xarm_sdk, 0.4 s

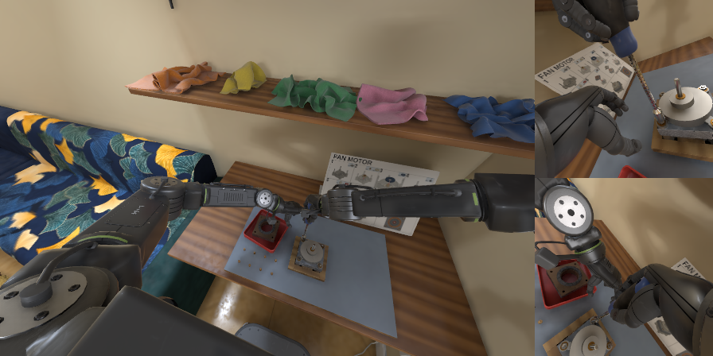R 478 7 249, -10 8 -99, 93 37 -6, 18, tips 13 22 104, 20 50 106, 5 56 105, -9 36 47, -18 35 43. L 517 37 127, -8 -32 -94, -58 78 -22, 49, tips 13 -8 104, 20 -70 106, 5 -70 105, -8 -34 55, -18 -33 50. Base. Camera 131 28 753, 66 23 -71, 33 -94 0
right.set_servo_cartesian([477.8, 6.6, 249.5, -176.3, -6.4, 111.4])
right.set_gripper_position(194)
right.move_thumb(12.8, 22.3, 104.1)
right.move_index(20.2, 50.5, 105.7)
right.move_middle(5.3, 56.1, 105.3)
right.move_ring(-8.6, 36.0, 47.1)
right.move_little(-18.1, 34.6, 43.0)
left.set_servo_cartesian([516.8, 37.3, 127.0, -166.9, -14.3, -146.7])
left.set_gripper_position(516)
left.move_thumb(12.6, -8.5, 104.5)
left.move_index(19.7, -69.9, 105.6)
left.move_middle(5.4, -70.1, 105.4)
left.move_ring(-8.1, -33.9, 55.5)
left.move_little(-18.0, -32.6, 50.0)
base.move(0.0, 0.0, 0.0)

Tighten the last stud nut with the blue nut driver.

right.set_servo_cartesian([475.0, 3.5, 250.5, -175.7, -6.3, 144.9])
right.set_gripper_position(31)
right.move_thumb(12.8, 32.7, 101.5)
right.move_index(20.2, 48.3, 104.4)
right.move_middle(4.4, 47.0, 101.3)
right.move_ring(-8.5, 35.7, 47.1)
right.move_little(-17.8, 34.6, 43.0)
left.set_servo_cartesian([516.8, 36.9, 126.9, -166.9, -14.3, -146.7])
left.set_gripper_position(523)
left.move_index(19.7, -70.0, 105.6)
left.move_middle(5.4, -70.2, 105.4)
left.move_ring(-8.1, -33.8, 55.2)
left.move_little(-17.9, -32.6, 50.1)
